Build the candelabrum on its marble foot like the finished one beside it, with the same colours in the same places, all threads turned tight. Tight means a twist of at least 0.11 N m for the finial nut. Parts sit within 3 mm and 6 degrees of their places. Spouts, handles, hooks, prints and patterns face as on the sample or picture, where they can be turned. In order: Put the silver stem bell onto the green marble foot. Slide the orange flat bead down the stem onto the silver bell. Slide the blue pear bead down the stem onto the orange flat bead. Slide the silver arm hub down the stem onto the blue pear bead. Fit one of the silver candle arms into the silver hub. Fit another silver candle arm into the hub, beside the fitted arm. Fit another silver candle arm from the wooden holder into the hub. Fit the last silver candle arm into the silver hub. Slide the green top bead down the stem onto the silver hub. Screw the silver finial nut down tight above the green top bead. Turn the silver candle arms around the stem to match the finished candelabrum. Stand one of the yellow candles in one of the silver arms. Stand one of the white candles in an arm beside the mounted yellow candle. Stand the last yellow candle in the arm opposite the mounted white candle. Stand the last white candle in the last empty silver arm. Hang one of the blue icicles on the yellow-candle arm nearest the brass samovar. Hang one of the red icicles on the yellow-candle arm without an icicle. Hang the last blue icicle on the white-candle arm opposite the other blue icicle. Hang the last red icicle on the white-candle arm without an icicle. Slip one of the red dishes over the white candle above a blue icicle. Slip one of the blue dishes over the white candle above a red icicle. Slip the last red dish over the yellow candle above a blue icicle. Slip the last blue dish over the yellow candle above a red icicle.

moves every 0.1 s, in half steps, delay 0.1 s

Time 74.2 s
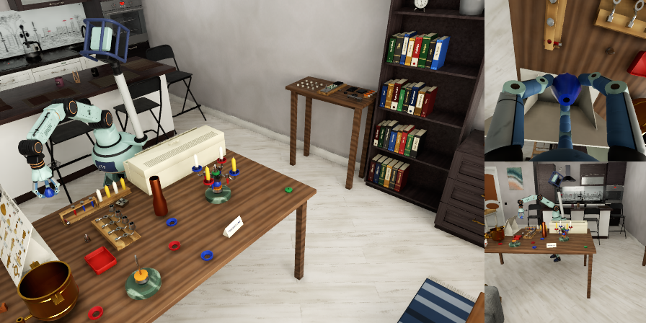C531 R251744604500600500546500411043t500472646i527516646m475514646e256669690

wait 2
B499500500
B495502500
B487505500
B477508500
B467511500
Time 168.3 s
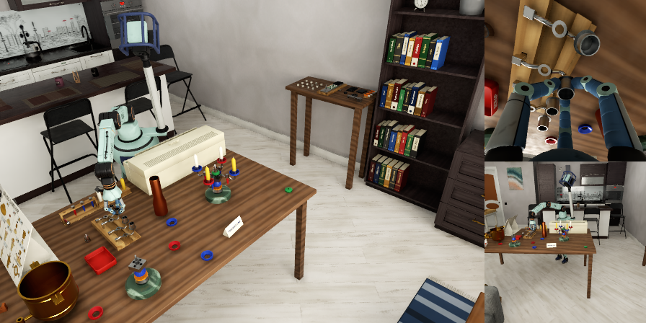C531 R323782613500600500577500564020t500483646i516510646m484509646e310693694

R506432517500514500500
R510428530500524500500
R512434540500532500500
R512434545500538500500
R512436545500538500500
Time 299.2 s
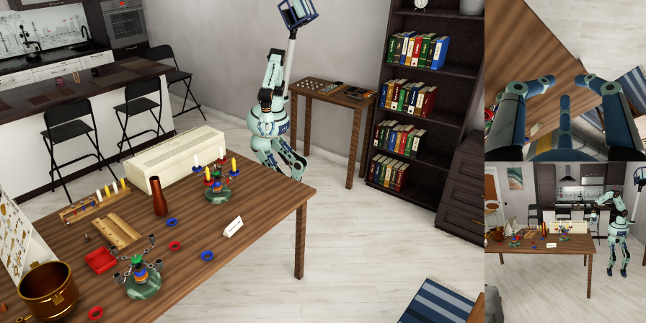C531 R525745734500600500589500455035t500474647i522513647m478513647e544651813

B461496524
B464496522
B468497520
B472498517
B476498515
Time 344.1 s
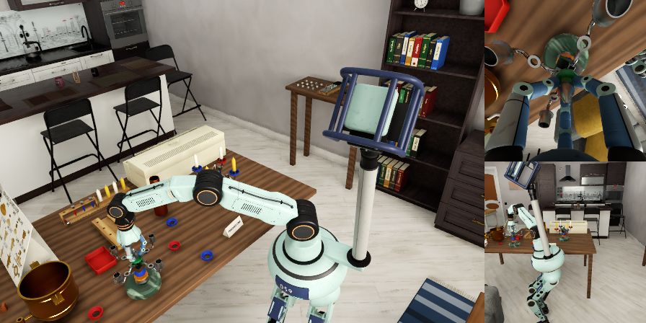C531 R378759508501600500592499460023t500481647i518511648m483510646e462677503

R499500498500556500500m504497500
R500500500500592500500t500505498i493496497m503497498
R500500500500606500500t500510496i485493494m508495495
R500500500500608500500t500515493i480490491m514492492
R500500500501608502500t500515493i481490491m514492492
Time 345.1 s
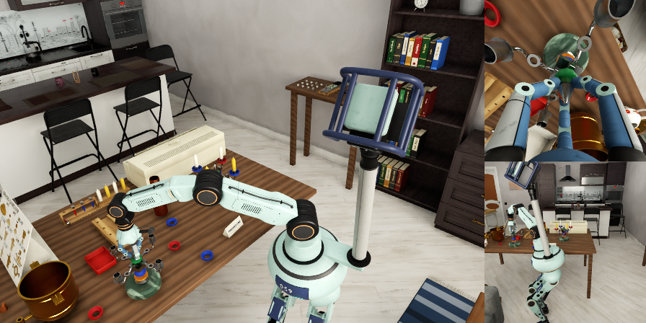C531 R378760508501600500450501413019t500483647i516510647m486507646e462678503

R500500496499608503500
R498500497499606503500i484489491m516495492
R497500495498606501500
R497500495498608501500
R497500495500608500500
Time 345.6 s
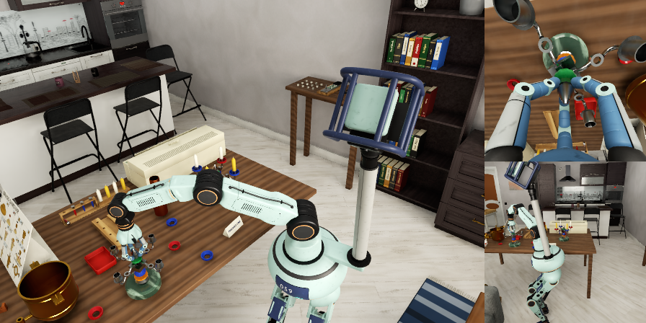C531 R378760508501600500400501496019t500482647i516510646m485506646e462678503

R497500495501608502500
R495500496499608503500i485489492m517496492
R495500496499608503500
R495500496499608503500
R495500496501608502500i486488492m518496491
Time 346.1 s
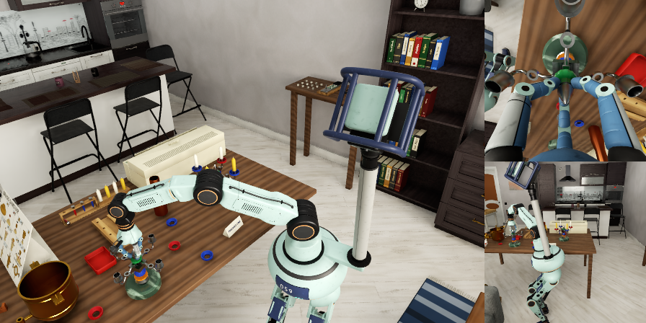C531 R378760508501600500443500582019t500483647i515510647m485507646e462677503

R493500497500610500500
R494500499498608501500
R494500499499608503500i486487491
R496500500501608502500
R496500500501608502500
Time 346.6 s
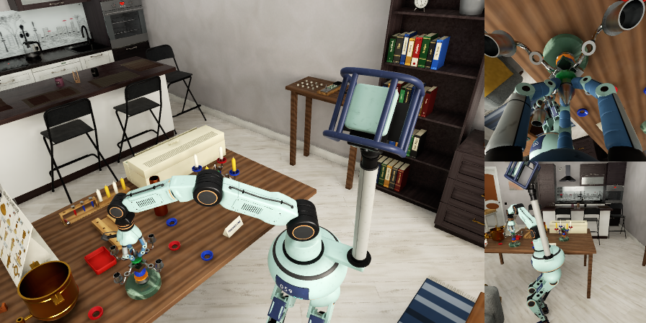C531 R378760507501600500540500592019t500484647i516511647m485508646e462677502

R496500500501608502500
R497500502499608503500
R497500502499602503500
R498500501500564500500
hold
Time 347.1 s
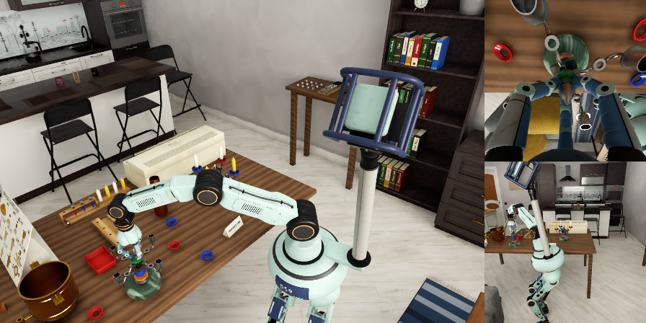C531 R378760507500600500598500521019t500484647i517510647m486509646e462677502

hold
R499500503500500500500
hold
R499500503500498500500t500510495i488490493m512495493
R499500503500490500500t500503498i496496498m504498498
R498500501500476500500t500499500i501500500m499501500
R498500501500442500500t500497500i503501500m498502500
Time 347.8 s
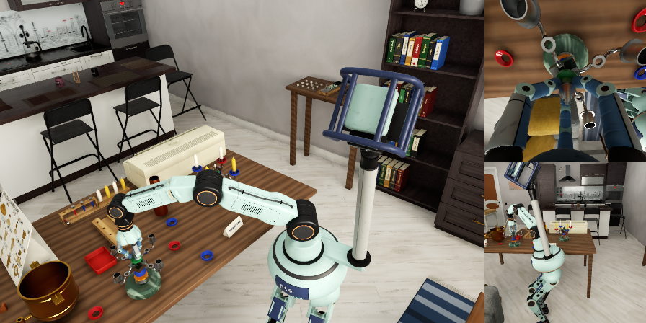C531 R378760507501600500598499519019t500484647i517511647m486509646e461678502

R498500501500408500500t500495500i505502500m497503500
R501500502500394500500t500494500m496503500
R501500502500392500500i501501500m497503500
R500500500500392500500i499500499m498501500
R500500500499392498500i499499499
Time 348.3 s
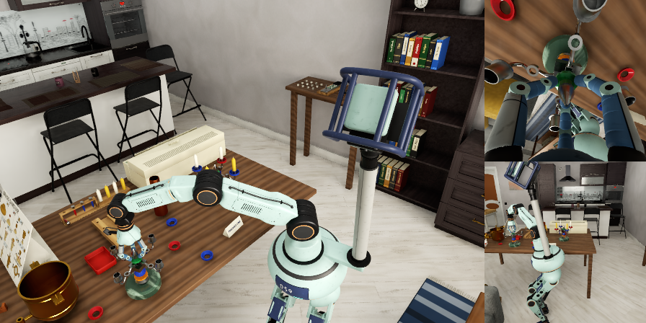C531 R378760508500600500555500583031t500477647i522513647m480512647e462677502

R500500500499392498500m500499500
R500500500500392500500
R500500500500392500500
R500500500502392499500
R500500500502392499500
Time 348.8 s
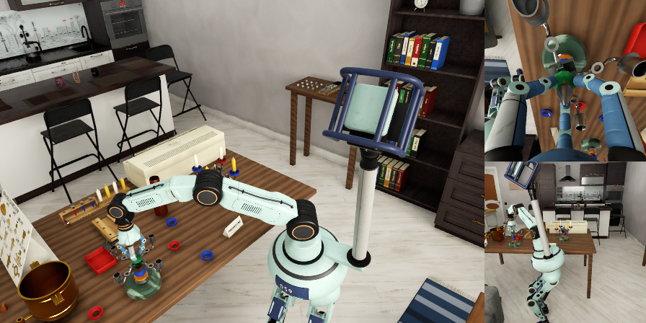C531 R378760508500600500459500591031t500477647i521512646m479512647e462678503

R500500500500392500500
R500500500499392498500
R500500500499392498500
R500500500500392500500
R500500500500392500500
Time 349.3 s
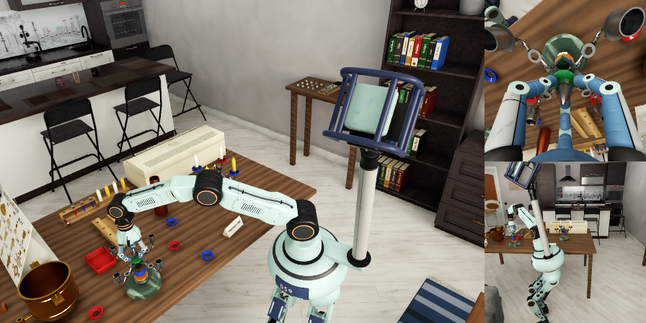C531 R378760508501600500400501502031t500477647i521512646m479512647e462678503

R500500500502392499500
R500500500502392499500
R500500500500392500500
R500500500500392500500
R500500500502392499500
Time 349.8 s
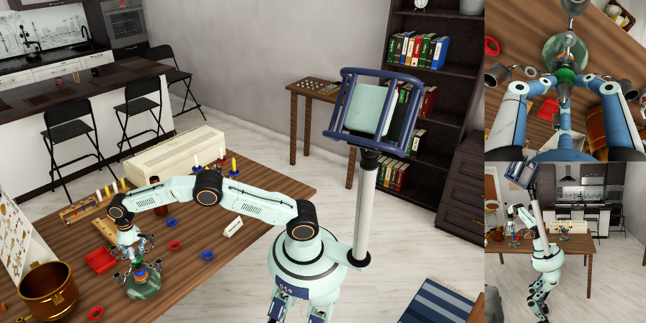C531 R378760508500600500437500423031t500477647i521512646m479512647e462678503

R500500500502392499500
R500500500499392498500
R500500500499392498500
R500500500500390500500
R500500500500390500500t500505500i496498500m504498500
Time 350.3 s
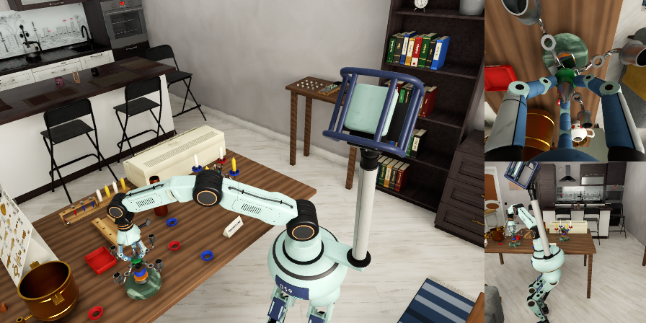C531 R378760508501600500532499405031t500477647i521512646m479512647e461678503

R500500500500392500500
R500500500500400500500t500505500i496498500m504498500
Rt500505500i501500500m504497500
R500500500500502500500t500505500m504497500
R500500500501556502500t500500499m505497500
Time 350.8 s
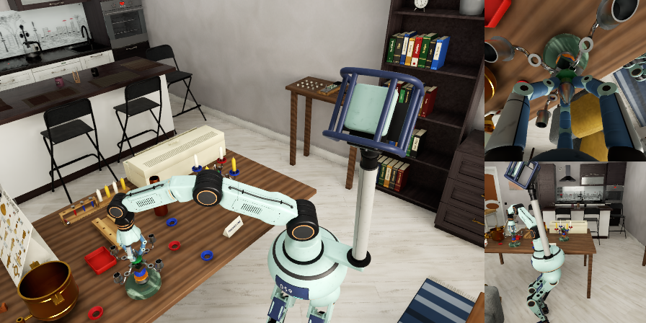C531 R378760508501600500592499462023t500482647i518511647m484509647e461678503

R500502500501592502500t500504498i494497498m504498498
R500500500500606500500t500509496i488493495m510495494
R500500500500608500500t500514494i482490492m514492491
R502500499500608500500t500514493m514492491
R502500499498608501500i484491492
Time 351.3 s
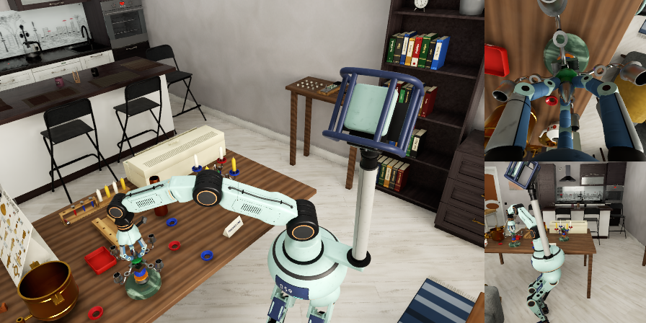C531 R377760508501600500539500408019t500483647i518510646m487507646e461678503

R501500497498608501500
R501500497500608500500
R501500497500608500500i485491492
R500500496498610501500
R500500496498608501500
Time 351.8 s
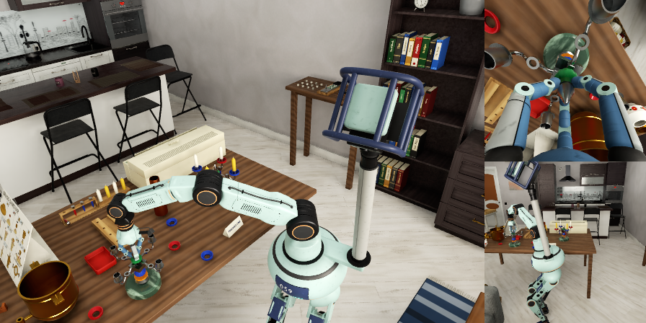C531 R378760508501600500443501418018t500483646i517510646m486506646e461678503

R500500496500608500500i486490492m514494492
R498500494501608502500
R498500494499608503500
R497500495499608503500
R497500495498608501500i488489493m516495492
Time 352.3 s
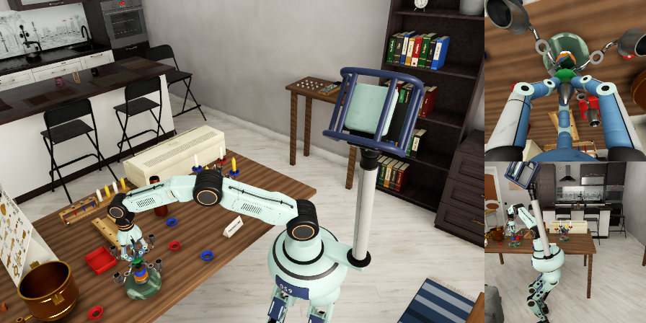C531 R378760508501600500400501505018t500483646i516509646m485506646e462678503

R497500495498608501500
R495500496499608503500
R494500494501608502500
R494500494501608502500
R493500497499610503500
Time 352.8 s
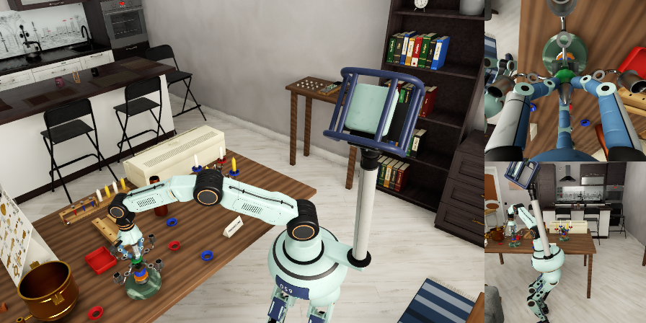C531 R378760508501600500451500587018t500483646i516509646m485506646e462678503

R493500497499608503500i489488493
R494500499501608502500
R494500499501608502500
R493500500499608503500i488487492
R494500502499608503500
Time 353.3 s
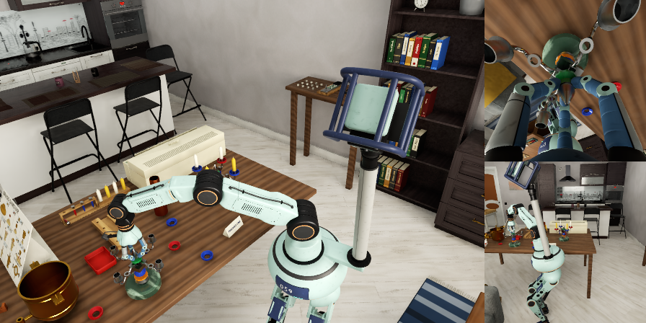C531 R378760507501600500547499588018t500484646i517510646m485507646e462677502

R496500500500608500500
R497500502500600500500
R497500502501562502500
R497498502501524502500t499513494i486487491m514491492
hold
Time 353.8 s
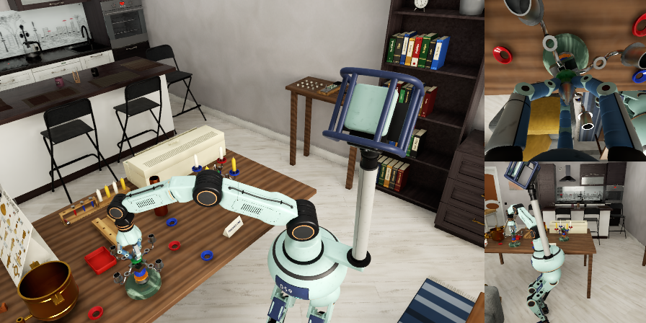C531 R378760507501600500598499520018t500484646i518509646m486508646e461678502

hold
R499500503500490500500t500509496i489490494m511493494
R498500504500474500500t500503498i496496498m504498498
R498500504500440500500t500499500i501500500m499501500
R497500502500408500500t500497500i503501500m498502500
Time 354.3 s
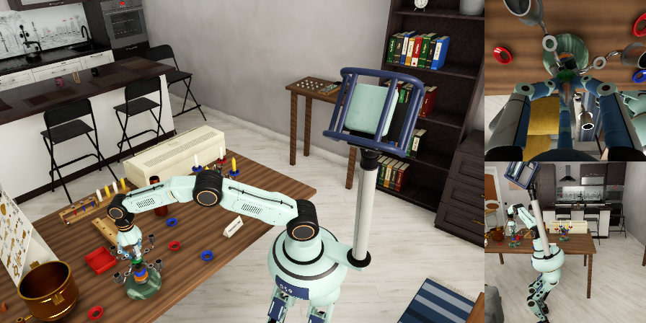C531 R378760507501600500597499526019t500484646i518510646m486507646e461678502

R498500501500392500500t500496500i505502500m498503500
R498500501500390500500
R501500502500390500500i501500500
R501500502500392500500i499499500m501501499
R500500500500392500500
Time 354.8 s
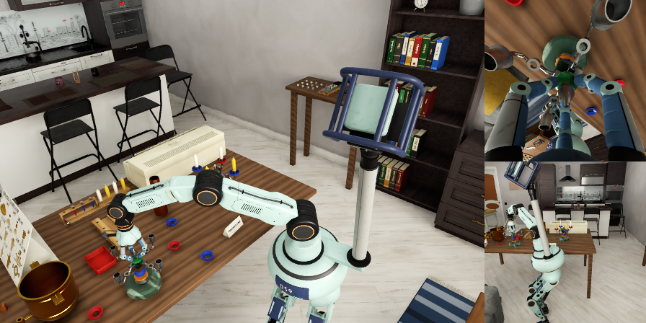C531 R378760508500600500536500593029t500479646i522512647m481511647e462678502

R500500500499392498500
R500500500501392497500
R500500500502394499500
R499500498500392500500m500499500
R499500498500392500500
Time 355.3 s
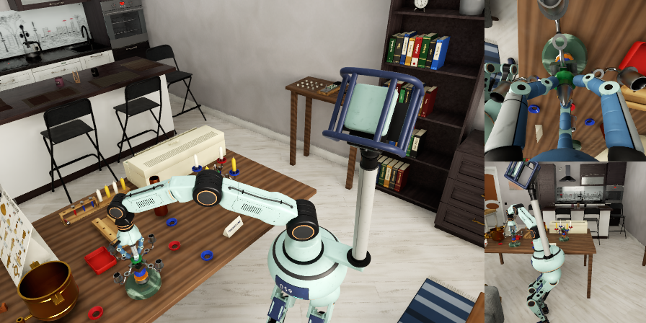C531 R378760508501600500440500580028t500479646i521511646m481511646e462678502

R500500500500390500500
R500500500499390498500
R501500502501394497500m501500500
R498500501502392499500
R500500500500392500500
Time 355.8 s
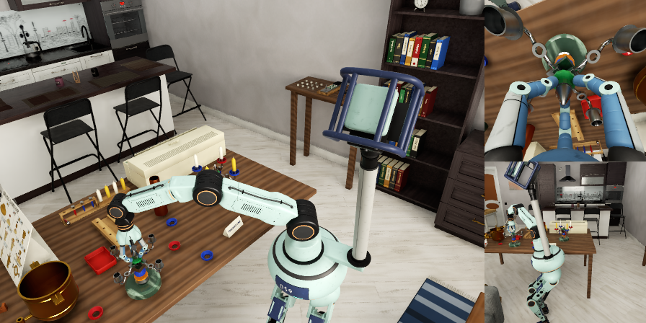C531 R378760508501600500400501492028t500479646i521511646m481510646e461678503

R500500500500392500500
R498500501500394500500
R500500500500392500500
R500500500502392499500
R500500500502392499500
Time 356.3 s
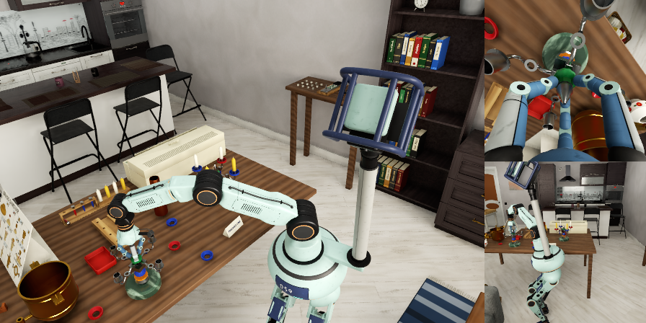C531 R378760508500600500454500411028t500478646i521511646m482510646e462678503

R499500498501392497500t500500499m499501500
R500500500499392498500t500499500m498501500
R500500500500390500500t500498500i500501500
R500500500500392500500t500503501i495498500m503498500
R500500500500390500500
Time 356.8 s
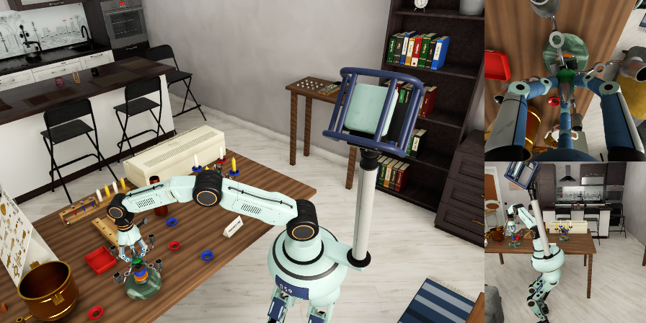C531 R378760508501600500551500414029t500478646i521511646m481511646e461678503

R500500500500398500500t500504500
R500500500500448500500t500505500i500500499m504498500
R500500500500504500500t500501500i501500499
R500500500500556500500i498499499m500501500
R500500500500592500500t500505497i491495497m505497497
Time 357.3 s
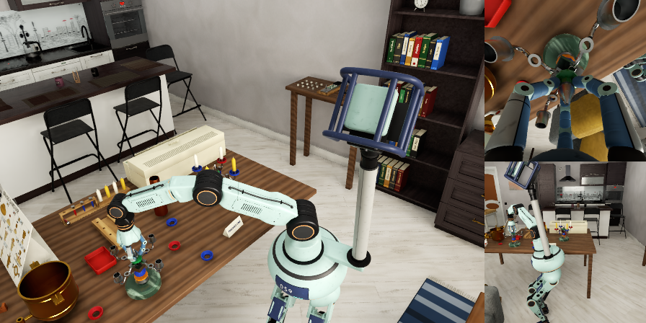C531 R378760508501600500591499458023t500482647i519511647m485509647e461678503

R500502500500606500500t500510495i485492494m510493494
R500500500501608502500t500514493i481490491m515490491
R499500498501610502500i483491491
R499500498498608501500m514492492
R499500498498606501500
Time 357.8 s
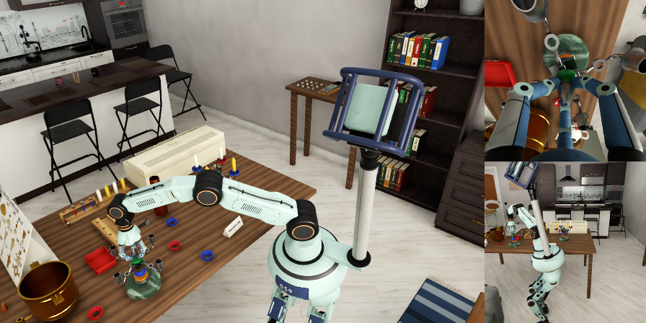C531 R378760508500600501520501402019t500482646i517509646m486508645e461678502

R499500498500608500500
R500500496500608500500
R498500497500610500500
R498500497498608501500
R498500497499608503500
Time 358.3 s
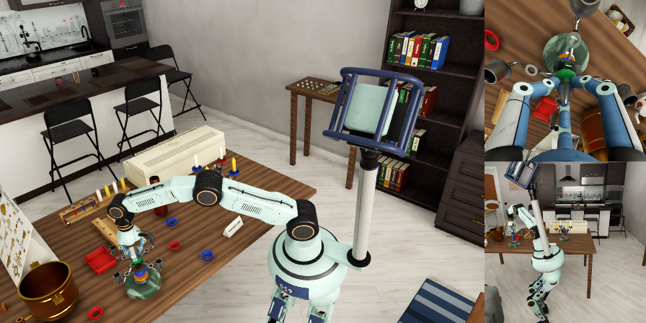C531 R378760508501600500428501431019t500482646i516509646m485507645e461678503

R498500497501608502500
R498500497500606500500i485493493
R498500497498608501500
R498500497499608503500
R496500498501610502500
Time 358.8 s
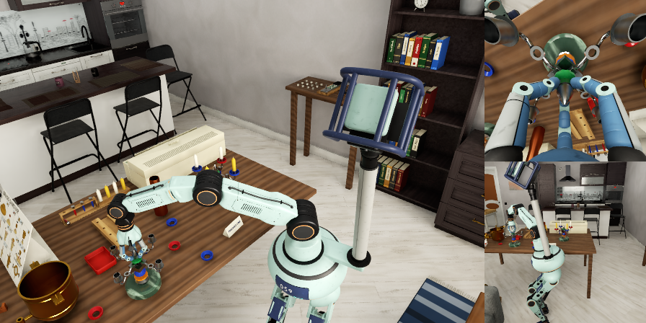C531 R378760508501600500403501524019t500482646i515509646m484507646e461678503

R496500498500608500500
R496500498499608503500
R496500498499608503500i488491493m517493492
R496500498499608503500
R497500499500608500500
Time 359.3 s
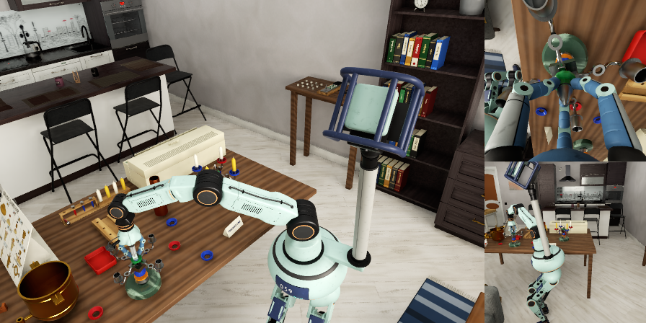C531 R378760508501600500469500595019t500482646i515510646m484507646e462678503

R497500499500608500500
R497500499501608502500
R497500499501608502500i487489493m517492491
R497500499499608503500
R497500499499608503500
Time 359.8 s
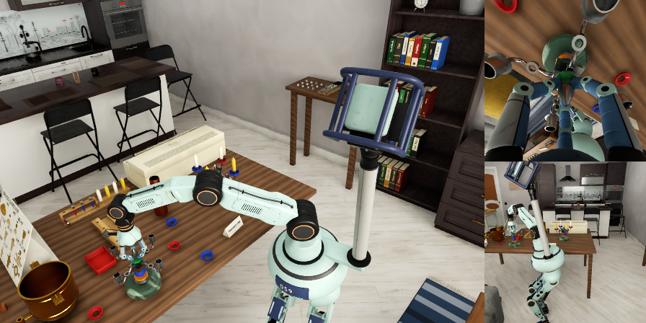C531 R378761508501600500564499577019t500483646i516510646m485508646e461678502

R498500501500602500500
R498500501500564500500
R498500501500524500500i485490491m515490491
hold
hold
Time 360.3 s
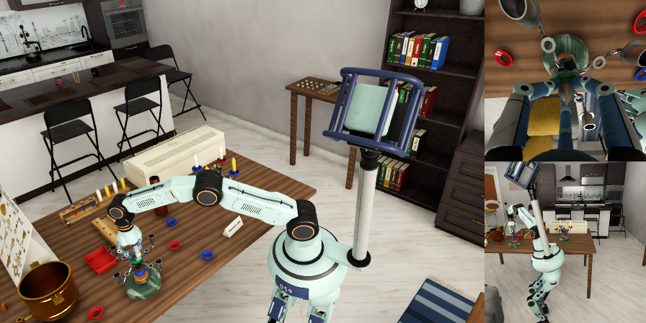C531 R378761508501600500598499518019t500483646i517509647m486509646e461678502

R497500499500488500500t500508497i490494495m510494495
R498500501500474500500t500503499i497498499m503498499
R500500500500442500500t500499500i501500500m499501500
R500500500500408500500t500497500i503500500m498502500
R500500500500394500500t500496500i504501500m498502500
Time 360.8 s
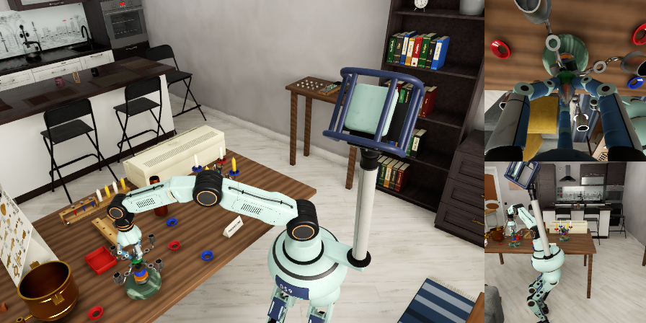C531 R378760507501600500588499548022t500482646i517511647m483509646e461678502

R498500501500392500500t500497500
R500500500500392500500m500501499
R500502500500392500500
R500500500499392498500
R500500500501392497500
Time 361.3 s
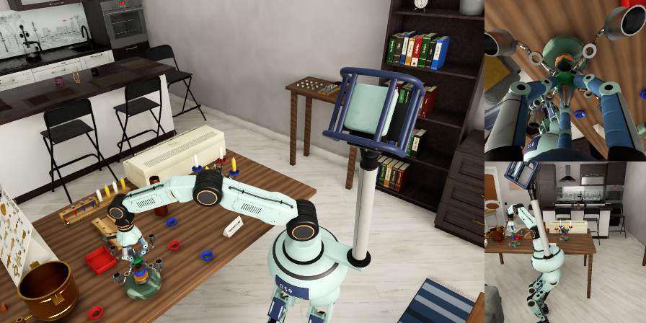C531 R378761507500600500516500599029t500479646i521512647m481511646e462678502

R500500500500392500500
R500500500500392500500t500499500
R500500500500392500500
R500500500500392500500
R500500500502394499500m500500501
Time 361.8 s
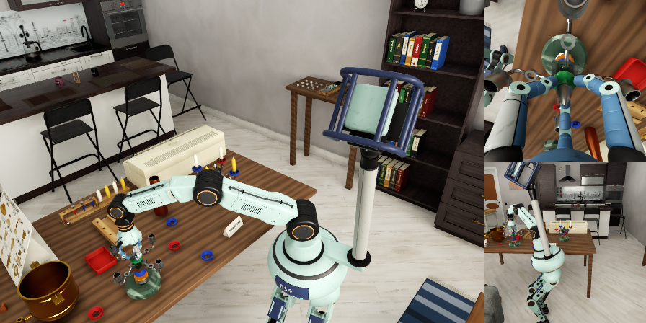C531 R378761508500600500425500566029t500478646i521512647m481511646e462678503

R500500500502392499500t500499500m499500501
R500500500501392497500
R500500500499394498500
R500500500500394500500
R500500500500392500500m499501500
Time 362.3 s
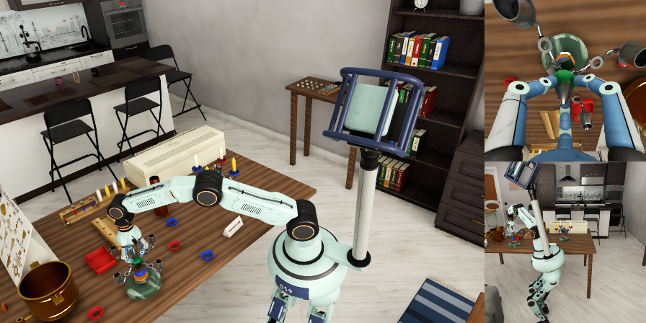C531 R378761507501600500404501472030t500477646i521512647m480511647e461678503

R500500500502390499500
R500500500502392499500
R500500500500394500500
R500500500499392498500
R500500500502392499500
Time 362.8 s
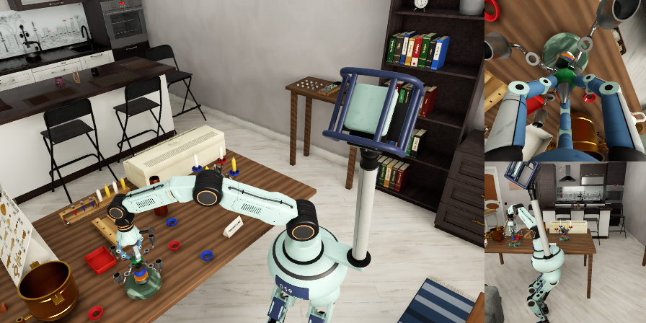C531 R378760508500600500473500404031t500477646i521512647m480512647e462678502

R500500500500390500500
R500500500500392500500
R500500500502394499500t500504500i495497500m504497500
R500500500502390499500
R500500500500398500500t500504500i495497500m504497500
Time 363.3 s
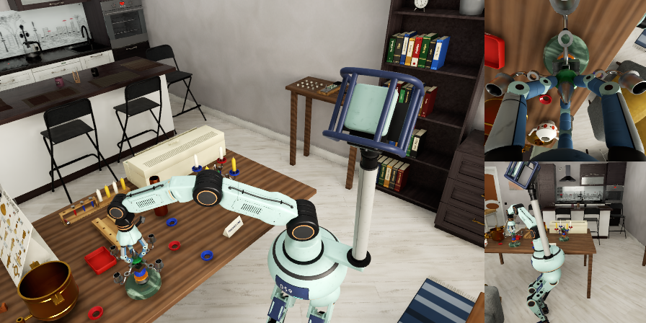C531 R378760508500600500567500426030t500478646i520512647m480512647e461678502

R500500500500446500500t500504500i500499499m505498500
R500500500500504500500t500504500m505498500
R499500498500556500500t500499500m502499500
R500500500500592500500t500504498i491495497m505496497
R500502500500606500500t500509496i484492494m510493494
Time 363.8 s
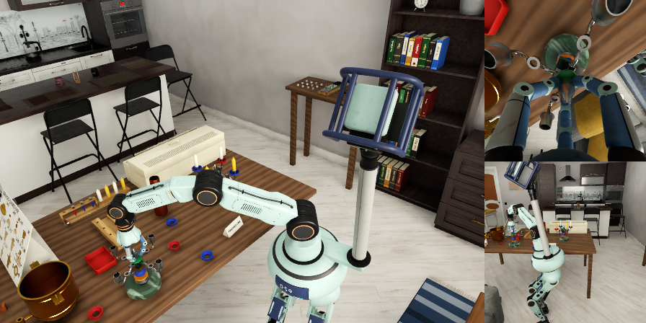C531 R378760507500600500584500446023t500481647i520511647m485509647e461678502

R500502500498608501500t500514493i479490490m515490490
R500500500498608501500i481491491m515491491
R499500498500606500500
R499500498500608500500t500513494
R499500498501610502500i483492491
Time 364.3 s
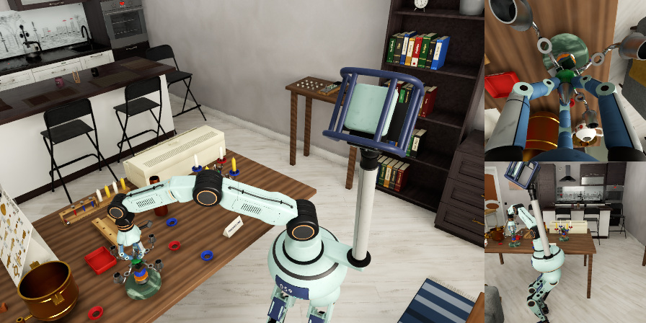C531 R378761508501600500501500400019t500482646i517509646m486507646e461678503

R499500498501608502500
R499500498498608501500
R498500497498608501500
R498500497500608500500
R498500497501608502500i483494492
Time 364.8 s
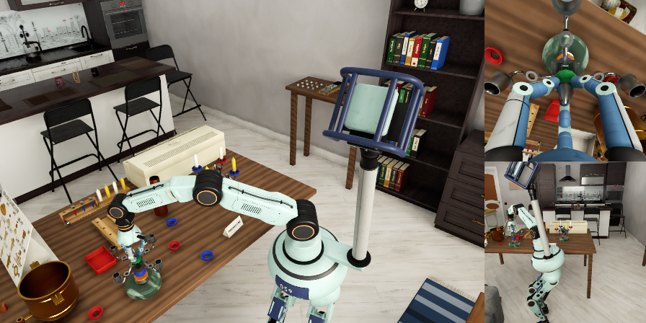C531 R378761508501600500415501447019t500481646i516508646m485507646e461678503

R498500497501608502500
R498500497499608503500
R498500497498610501500
R498500497498608501500i486493493
R496500498500608500500
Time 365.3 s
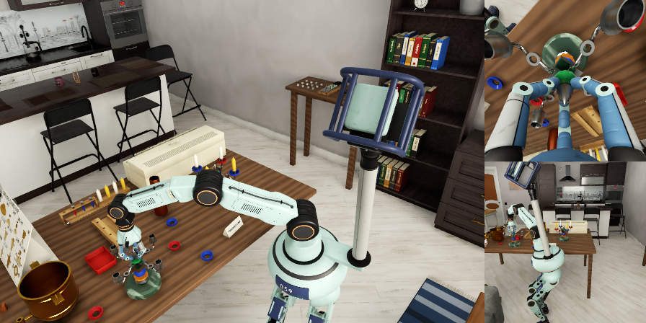C531 R378761508501600500410501543019t500482646i515509646m484507646e461678503

R496500498501606502500
R496500498499608503500
R496500498499610503500
R496502498498608501500
R496502498500608500500
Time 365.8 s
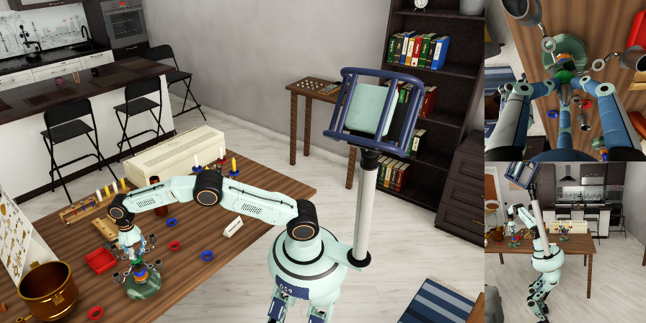C531 R378761508501600500489500599019t500483646i515509646m484508647e461678503

R497502499501608502500
R497502499499608503500i484493492m516488490
R497502499499608503500
R497502499500608500500
R497502499500602500500i483494492m515487490
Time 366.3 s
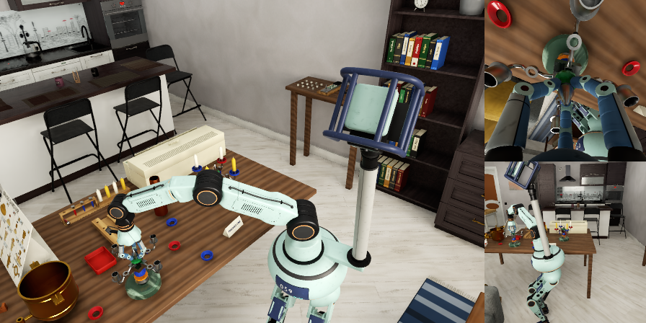C531 R378761508501600500578500563019t500484646i516509647m485510646e461678503

R499502498501562502500
R499500498501522502500i482495491m514485490
hold
hold
R497500499500490500500t500509496i486496494m511490493
